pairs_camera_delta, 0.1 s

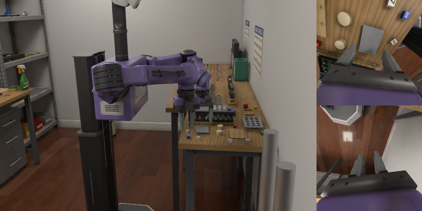R 112 82 1277, 3 96 29, 98 -8 17, 28. L 218 69 1598, 3 96 29, -100 3 2, 74. Base. Camera 589, -3 -96 -29

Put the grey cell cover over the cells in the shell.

R: position x=+0 y=+0 z=+0 | L: position x=+2 y=+16 z=-8 rotation rx=-0.3 ry=+4.3 rz=+1.1 | base forward=+0 left=+0 turn_left=+0.0
